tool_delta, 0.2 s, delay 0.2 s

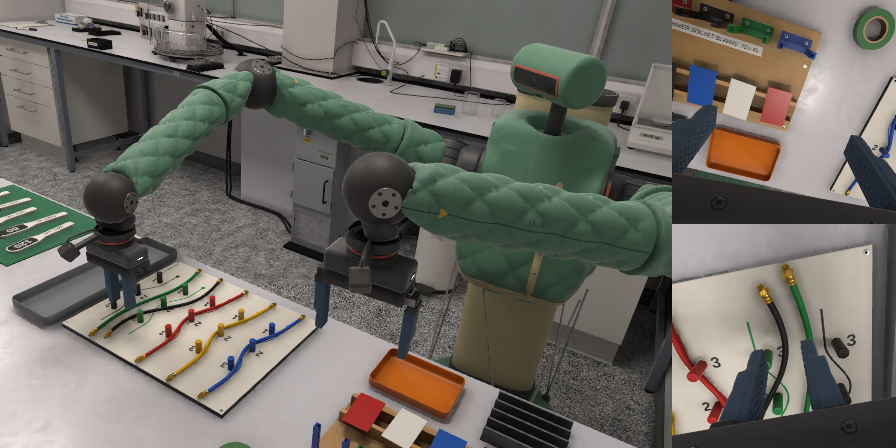R -357 597 837, 0 100 0, -89 0 47, 30. L 72 438 575, 0 100 0, -90 0 44, 110. Camera 653, 4 44 90, 100 -8 0

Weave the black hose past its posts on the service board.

R503500541500500498486 L501500501500500500500
